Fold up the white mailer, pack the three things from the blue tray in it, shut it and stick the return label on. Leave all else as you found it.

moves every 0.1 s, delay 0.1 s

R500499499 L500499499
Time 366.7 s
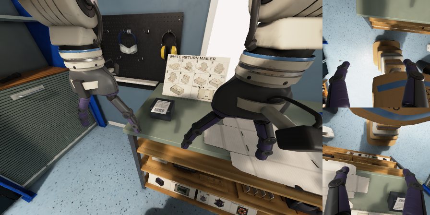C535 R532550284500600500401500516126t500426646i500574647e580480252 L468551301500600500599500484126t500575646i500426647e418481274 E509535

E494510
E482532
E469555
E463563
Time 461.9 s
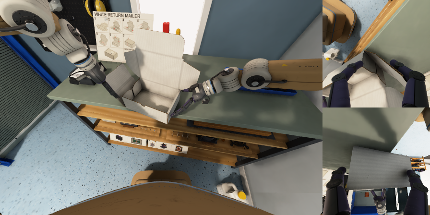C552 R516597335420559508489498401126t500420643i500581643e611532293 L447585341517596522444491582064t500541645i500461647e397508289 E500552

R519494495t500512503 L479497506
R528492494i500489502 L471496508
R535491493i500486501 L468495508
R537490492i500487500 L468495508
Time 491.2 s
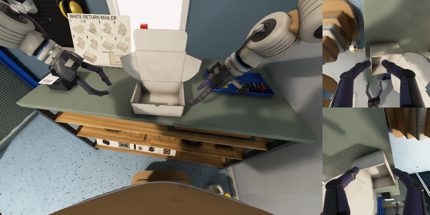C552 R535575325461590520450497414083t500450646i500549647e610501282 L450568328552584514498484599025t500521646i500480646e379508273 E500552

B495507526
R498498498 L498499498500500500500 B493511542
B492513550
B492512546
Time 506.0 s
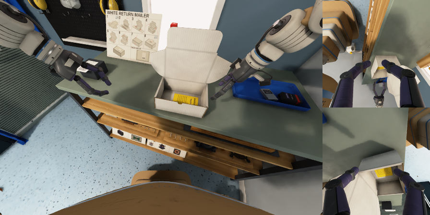C552 R563579334475594522439502421085t500449646i500551647e618506278 L450568328551585514498484599025t500521646i500480646e379508273 E500552

R546501494500517499500
R544503500500516498500
R543504503500515498500
R543504505500515499500
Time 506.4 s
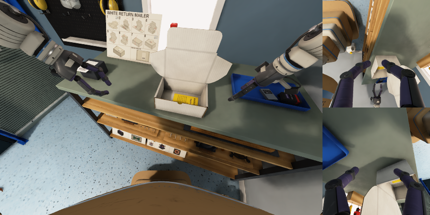C552 R584580332482594528421503439085t500449646i500551647e628510269 L450568328551585514498484599025t500521646i500480646e378508273 E500552

R542504506500514499500
R543504505500515498500e505504494
R542504505501515498500e504502494
R542503506501514498500
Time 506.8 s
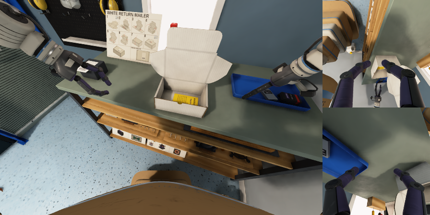C552 R603582335490595531409504458085t500449646i500551647e632513264 L450568328551585514498484599025t500521646i500480646e378508273 E500552

R541503506501514499500
R541504505501515499500
R542504505501515498500
R542504506500515498500
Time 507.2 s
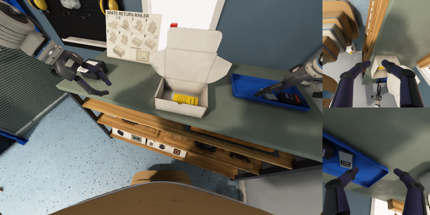C552 R622585338498594533402505479085t500449646i500551647e634516262 L450568328551585514498484599025t500521646i500480646e378508273 E500552

R542504506500515498500
R541503506501515498500
R542504506501515498500
R542503506501515498500
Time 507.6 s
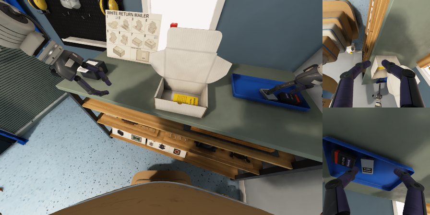C552 R641587341506594532400506501085t500449646i500551647e634518264 L450568328551585514498484599025t500521646i500480646e378508273 E500552

R542503506501515498500
R539503506501514498500
R535503506501512499500
R525501504501509499500
